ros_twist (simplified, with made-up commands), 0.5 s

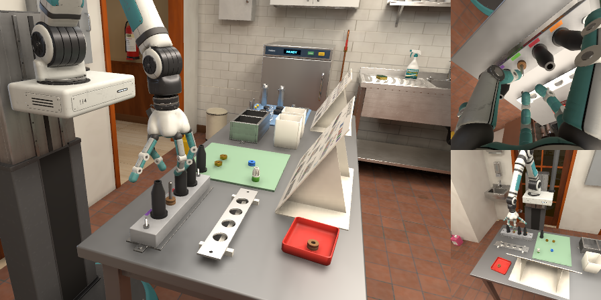R 473 -111 1002, 7 1 -100, 100 0 7, 36, tips 0 -26 147, 113 -36 129, 16 21 147, -15 21 147, -113 -37 129. Base. Camera 837 -796 1348, -29 89 -36, 94 33 4

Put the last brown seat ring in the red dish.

twist: {linear: {x: -0.005, y: -0.011, z: -0.147}, angular: {x: 0.00, y: 0.00, z: 0.00}}
gripper: {position: 0.035}
thumb: {thumb_x: 0.000, thumb_y: 0.004, thumb_z: 0.000}
index: {index_x: 0.000, index_y: 0.000, index_z: 0.000}
middle: {middle_x: -0.002, middle_y: -0.002, middle_z: 0.000}
ring: {ring_x: 0.003, ring_y: -0.002, ring_z: 0.000}
little: {little_x: 0.000, little_y: 0.000, little_z: 0.000}
cmd_vel: {linear: {x: 0.000, y: 0.000}, angular: {z: 0.000}}
